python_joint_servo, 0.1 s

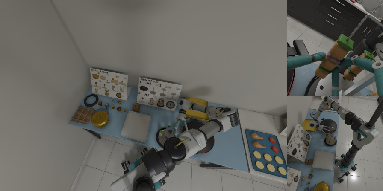R joints 79 95 -129 92 -51 98 116, 85 -394 136, -64 68 -37, 72 69 1, 19, tips 0 -26 199, 6 7 197, -10 7 197. Torso joints 461. Base. Camera 35 -48 1132, 46 -26 -85, -50 -86 -1
arm.servo_j([1.377, 1.661, -2.249, 1.605, -0.885, 1.717, 2.026])
arm.gripper.move(0.019)
arm.move_thumb(0.000, -0.026, 0.199)
arm.move_index(0.006, 0.007, 0.197)
arm.move_middle(-0.010, 0.007, 0.197)
torso.move(0.461)
base.move(0.000, 0.000, 0.000)

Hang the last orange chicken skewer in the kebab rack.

arm.servo_j([1.376, 1.647, -2.249, 1.608, -0.874, 1.701, 2.025])
arm.gripper.move(0.004)
arm.move_thumb(0.000, -0.004, 0.192)
arm.move_index(0.006, -0.008, 0.194)
arm.move_middle(-0.011, -0.006, 0.196)
